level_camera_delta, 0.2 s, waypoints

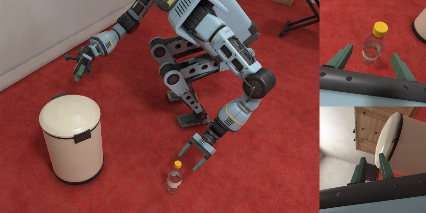R -306 848 1080, 1 -10 -100, -48 87 -9, 28. L 223 1053 780, -63 59 -51, -63 0 78, 86. Camera 1246, 6 68 73, 100 -9 0

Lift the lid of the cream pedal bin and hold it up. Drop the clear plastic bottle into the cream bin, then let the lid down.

R491510491500513485500 L500500500
